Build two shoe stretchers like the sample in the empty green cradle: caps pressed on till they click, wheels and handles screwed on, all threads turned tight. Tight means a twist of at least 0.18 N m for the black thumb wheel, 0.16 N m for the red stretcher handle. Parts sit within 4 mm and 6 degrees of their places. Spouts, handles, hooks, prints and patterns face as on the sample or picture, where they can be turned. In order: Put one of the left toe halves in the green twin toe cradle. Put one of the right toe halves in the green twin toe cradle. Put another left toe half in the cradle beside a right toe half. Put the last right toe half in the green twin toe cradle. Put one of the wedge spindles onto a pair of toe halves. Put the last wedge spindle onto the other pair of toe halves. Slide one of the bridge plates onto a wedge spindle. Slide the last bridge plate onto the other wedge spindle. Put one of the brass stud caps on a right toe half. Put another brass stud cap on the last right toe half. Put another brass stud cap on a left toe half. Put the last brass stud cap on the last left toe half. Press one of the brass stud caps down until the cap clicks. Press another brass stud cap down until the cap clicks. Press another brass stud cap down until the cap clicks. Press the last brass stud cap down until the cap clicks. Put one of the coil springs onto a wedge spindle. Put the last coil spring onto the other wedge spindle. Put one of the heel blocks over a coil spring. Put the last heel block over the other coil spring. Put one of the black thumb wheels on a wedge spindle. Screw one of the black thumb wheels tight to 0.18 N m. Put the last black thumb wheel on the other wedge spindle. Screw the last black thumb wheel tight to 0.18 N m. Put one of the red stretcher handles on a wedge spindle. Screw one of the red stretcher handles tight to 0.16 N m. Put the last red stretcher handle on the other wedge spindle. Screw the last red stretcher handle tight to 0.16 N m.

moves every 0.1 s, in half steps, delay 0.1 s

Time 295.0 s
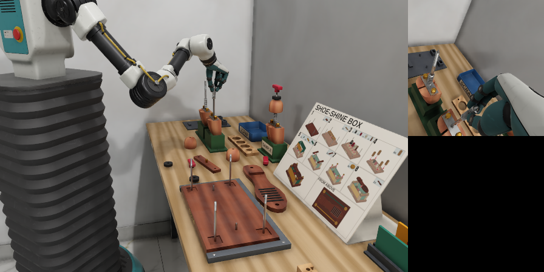C519 R512568604494599513571495570005t515536624i524556625m506556625r490543556l478542551e455553520

R498518499507500508500t502508498i498493498m500497499
R500540500510500516500t502507498i499494498
R500554500514498524500t501507498m500498499
R501560498515498522500t501507498i499495498
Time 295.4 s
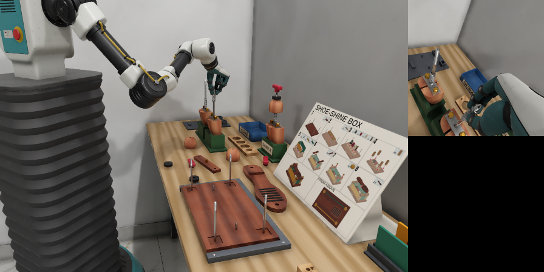C519 R512575604485597518571498570006t515535624i524556625m506556625r490543556l478542551e456552516

R501556498513500518500t501506498r500500501l501500501
R497544500507500511500
R496532502m501498499l501499501
R496524502t501506499r500500501l500499501
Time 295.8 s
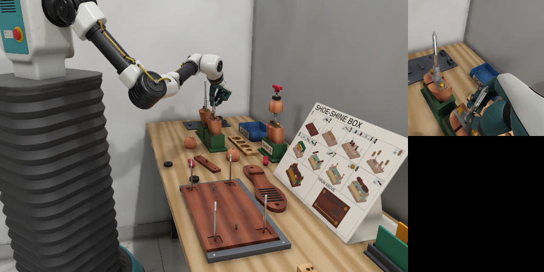C519 R512586604474593525570500571007t515535624i524556625m506557625r490543557l479542552e455553515

R497518500i499496499
R496508499m500498500
hold
Rt501504499i499497499r500499501l501500501
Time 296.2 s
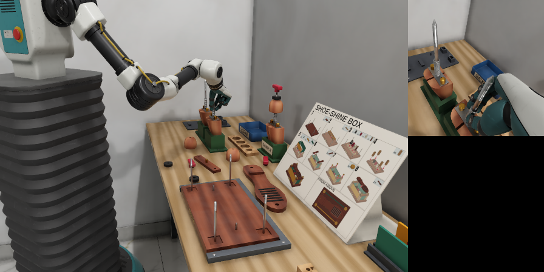C519 R512589604475593525571500571007t515535625i524556626m507557626r490543558l478541552e453554515

Rr500499502l501500502
Rt501503499i499498499m500498499l500500501
Rt500501500i500499500m500499500r500500499
Rt500499500i500501500m500501500l500500499
Rt500497500i500503500m500504500r500501499
Rt500495500i500505500m500506500l500500499
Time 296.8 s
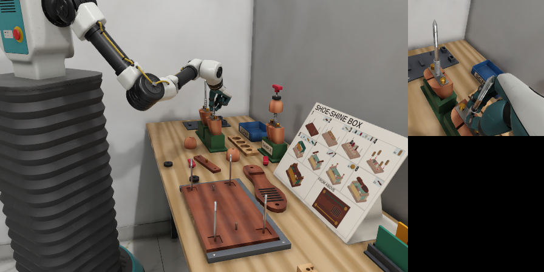C519 R512589604475593525571500571009t515533625i524557626m507558626r490542558l478541553e453554515

R499498502t500491500i501512500m500512500r500500502l500499502
Rt500494500i500509500m500508500l501498503
Rr500497504l501498503
R497496500r500498504l501499503
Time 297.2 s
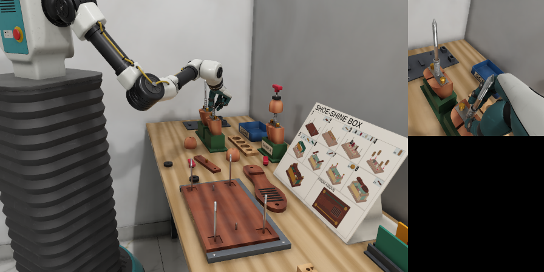C519 R512590604475593525571500571028t515526625i525568626m507569626r490542560l478539555e453554515

Ri499500500m500499500
R498496499r500500502
R504492495r500500502l500500502
R509488489r500500502
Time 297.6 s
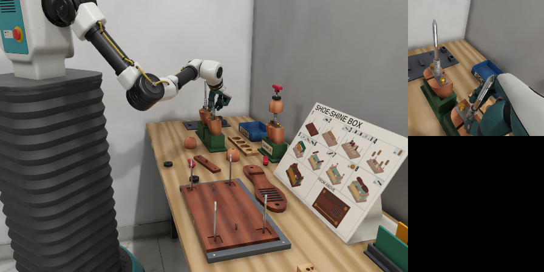C519 R512589604474593525571500571028t515525625i524568626m507568626r490540564l479539558e454553515

R517480483
R522474476l500501501
R519476479
R512484484
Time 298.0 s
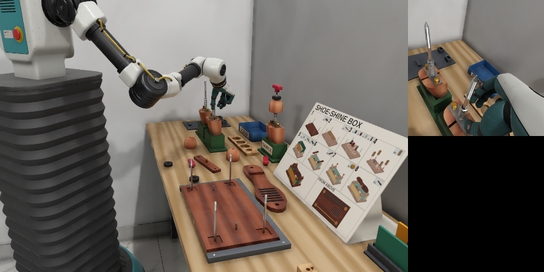C519 R516586600475594525571500571028t515525625i524568626m507568626r490540566l478539560e458549510

hold
hold
R497496500
R497496500
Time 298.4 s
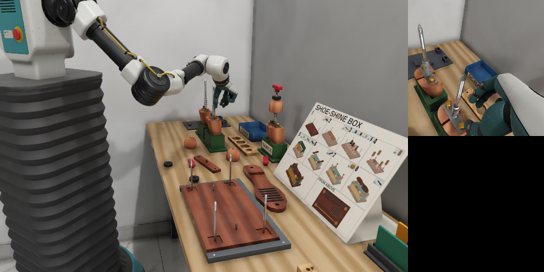C519 R518585599475593525571500571028t515525625i524568626m507568626r490540566l478539560e459548509

R497494500t500496500i500505500m500505500
R497486500500500497500t500484500i500517500m500517500
R498474496499500494500t500481500i500519500m500520500
R498452493499500492500m500514499
R496430489498500486500
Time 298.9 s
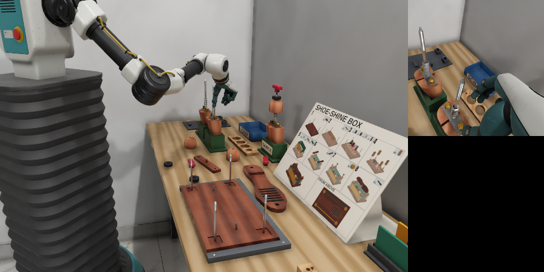C519 R518581598477594525571499571061t515510625i524585626m507585626r490540566l478539560e460545506

R494408488497500482500
R486398489495498481500
R459404506486490479500
R431426522478482483500
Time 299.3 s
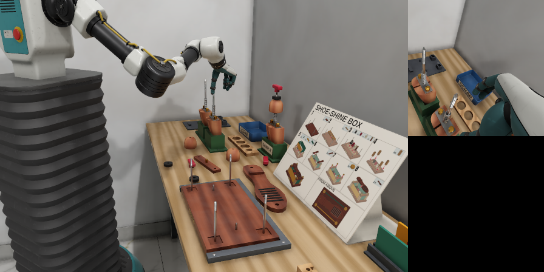C519 R517562595490597521569491572068t515505625i524588626m507588625r490540566l478539560e466537500

R412468527475476490500
R408512522477474497500
R422558512484480500500
R442586502491486498500
